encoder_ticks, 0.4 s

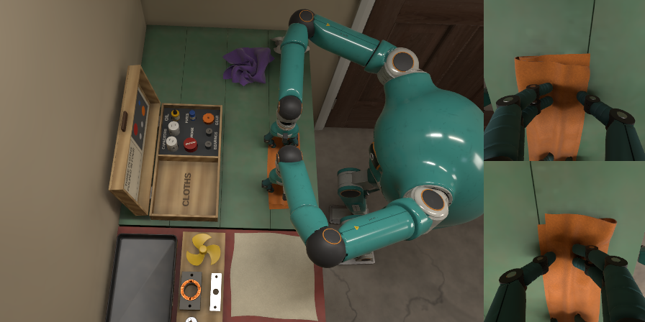R joints 119 57 -80 117 93 -84 -93, 443 -75 778, 1 0 -100, -100 0 -1, 24, tips 0 -22 146, 12 20 146, -12 20 146. L joints 134 59 -99 117 -80 70 82, 447 89 778, 0 0 -100, 100 -1 0, 36, tips 0 28 145, 12 -26 146, -12 -25 146. Torso joints 311. Base. Camera 614 646 2126, -3 -44 -90, -100 -2 4
3404,2691,1136,3377,3108,1094,985,24,0,-22,146,12,20,146,-12,20,146,3572,2720,917,3380,1141,2849,2983,36,0,28,145,12,-26,146,-12,-25,146,311,0,0,2048

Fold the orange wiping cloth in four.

3399,2699,1143,3466,3103,1095,1066,24,0,-21,145,12,21,147,-12,21,146,3578,2733,921,3470,1121,2843,3065,37,0,26,146,12,-27,147,-12,-27,147,311,0,0,2048
